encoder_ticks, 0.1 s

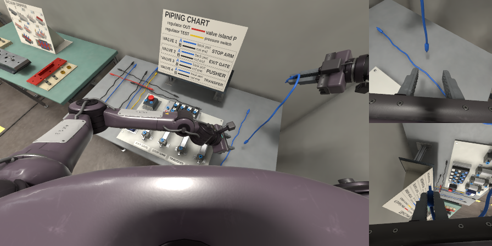R joints -8 73 36 106 -83 16 28, 474 -386 1223, 49 51 -71, -87 35 -35, 11. L joints 59 15 -98 104 -29 -26 -111, 323 -207 988, 9 -71 -70, -99 -13 0, 44. Torso joints 871. Base. Head 0 62. Camera 119 -2 1563, 47 0 -88, 0 -100 0
1952,2875,2456,3248,1107,2232,2366,11,2719,2222,937,3233,1717,1751,781,44,871,0,0,2048,2049,2753

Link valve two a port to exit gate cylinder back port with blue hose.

1952,2875,2456,3247,1106,2233,2365,0,2684,2150,923,3147,1765,1708,781,44,871,0,0,2048,2048,2753
